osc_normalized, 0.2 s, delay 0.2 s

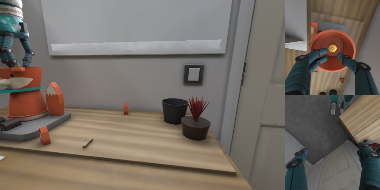R 418 -135 407, 0 0 -100, 0 100 0, 126, tips 0 -75 146, 12 74 147, -12 74 147. L 200 715 229, -1 0 -100, 72 69 -1, 25, tips 0 21 145, 12 -20 146, -12 -21 146. Base. Head 46 13. Camera 173 67 227, 68 70 -22, 72 -70 0

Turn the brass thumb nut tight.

[0.000, 0.000, 0.000, 0.000, 0.000, 0.000, -1.00, 0.000, 0.000, 0.000, 0.000, 0.000, 0.000, 0.000, 0.000, 0.000, 0.000, -0.001, -0.050, -0.002, 0.003, 0.055, 0.60, 0.000, 0.000, 0.000, 0.000, 0.000, 0.000, 0.000, 0.000, 0.000, 0.000, 0.000, 0.000, 0.000, 0.000]
